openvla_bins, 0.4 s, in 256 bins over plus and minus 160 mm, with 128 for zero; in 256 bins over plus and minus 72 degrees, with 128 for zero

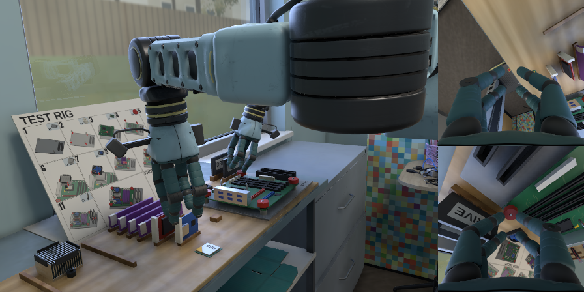R 52 52 1006, -30 94 13, 23 20 -95, 16, tips 19 -17 131, 19 15 131, -19 15 131, -19 -15 131. L -57 95 545, 12 97 23, -40 -17 90, 18, tips 18 17 131, 19 -17 131, -19 -17 131, -19 17 131. Base. Camera 342, -5 -97 -22

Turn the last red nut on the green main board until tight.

134 128 123 123 44 110 35 128 128 128 128 128 128 128 128 128 128 128 128 128 128 128 128 128 128 40 128 128 128 128 128 128 128 128 128 128 128 128 128 128 128
